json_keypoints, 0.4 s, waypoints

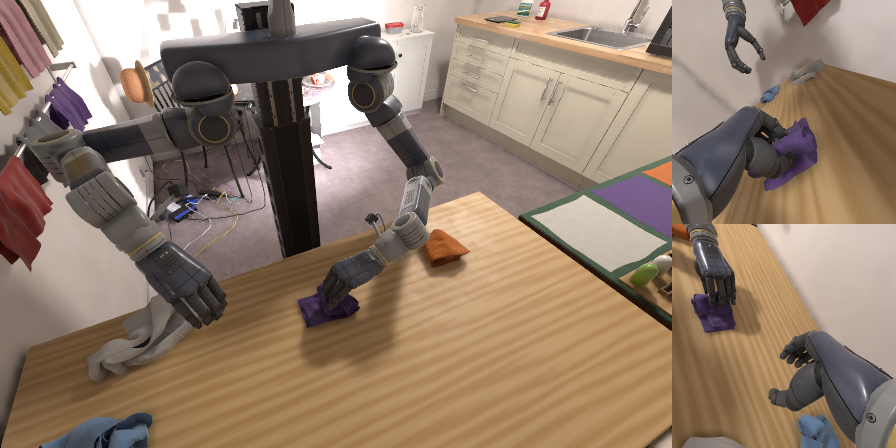R 428 -323 958, 0 0 -100, 81 58 0, 50, tips 15 14 124, 21 79 125, 4 80 125, -13 80 122, -28 82 109. L 421 -58 809, 2 -43 -90, -4 90 -43, 14, tips 15 -33 123, 21 -61 125, 4 -63 124, -12 -59 122, -28 -90 109. Base. Camera 840 -225 1449, -68 29 -67, 41 91 -3
{"right": {"points": [428.0, -323.2, 1077.6, 399.7, -343.5, 957.5, 456.8, -302.4, 957.7], "thumb": [14.5, 14.1, 124.1], "index": [21.0, 79.4, 125.3], "middle": [4.0, 79.5, 125.1], "ring": [-12.6, 79.8, 121.9], "little": [-27.8, 82.0, 109.0]}, "left": {"points": [418.1, -7.2, 917.9, 420.1, -43.3, 802.3, 421.5, -73.7, 816.7], "thumb": [15.3, -33.1, 123.1], "index": [20.7, -60.9, 125.0], "middle": [3.6, -62.6, 124.4], "ring": [-12.1, -59.2, 122.2], "little": [-27.7, -90.3, 108.9]}, "base": [0.0, 0.0, 0.000]}

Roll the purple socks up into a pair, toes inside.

{"right": {"points": [428.2, -323.3, 1077.5, 399.8, -343.6, 957.4, 457.1, -302.5, 957.6], "thumb": [14.6, 13.8, 124.0], "index": [21.0, 78.9, 125.3], "middle": [4.1, 79.8, 125.1], "ring": [-12.5, 80.0, 121.9], "little": [-27.8, 82.2, 108.9]}, "left": {"points": [418.1, -10.5, 921.6, 420.3, -49.7, 807.8, 421.1, -68.0, 815.8], "thumb": [16.4, -40.1, 121.1], "index": [20.9, -55.4, 123.6], "middle": [3.8, -59.5, 124.5], "ring": [-12.1, -57.2, 121.2], "little": [-27.6, -90.4, 108.9]}, "base": [0.0, 0.1, 0.000]}
